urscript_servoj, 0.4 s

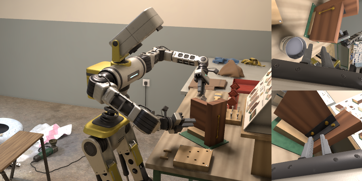R joints 75 17 -122 115 -37 -60 -129, 388 114 937, 64 76 -14, 43 -21 88, 21. L joints 98 102 -104 97 138 -78 -24, 336 406 1007, 21 -74 -64, -29 -67 69, 24. Torso joints 427. Base. Camera 880 -1400 1667, -45 83 -33, 88 47 0
servoj([1.3076, 0.2914, -2.1343, 2.0139, -0.6429, -1.0421, -2.2434]) # right
rq_move(207) # right
servoj([1.7131, 1.7782, -1.8150, 1.6941, 2.4130, -1.3560, -0.4274]) # left
rq_move(199) # left
set_torso([0.427])
set_base([0.000, 0.000, 0.0000])

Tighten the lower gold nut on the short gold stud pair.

servoj([1.3411, 0.3517, -2.1652, 2.1249, -0.6533, -1.0863, -2.2584]) # right
rq_move(139) # right
servoj([1.7129, 1.7781, -1.8152, 1.6947, 2.4120, -1.3551, -0.4271]) # left
set_base([0.000, 0.000, -0.0001])
